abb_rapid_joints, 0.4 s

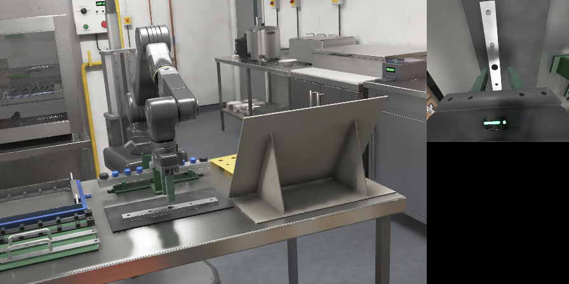R joints 12 59 49 0 72 -89, 705 -199 57, -1 0 -100, -98 21 1, 46. Torso joints 470. Base. Camera 1858 -686 524, -85 47 -26, 50 86 -8
MoveAbsJ [11.6,59.3,49.1,-0.1,71.9,-89.2], vmax, fine, tool0;
g_MoveTo 45.7;
Set_torso [469.6];
Set_base [0.0,0.0,0.0];

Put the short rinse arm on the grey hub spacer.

MoveAbsJ [11.6,60.7,48.0,-0.1,71.2,-89.2], vmax, fine, tool0;
Set_base [0.0,-0.1,0.0];
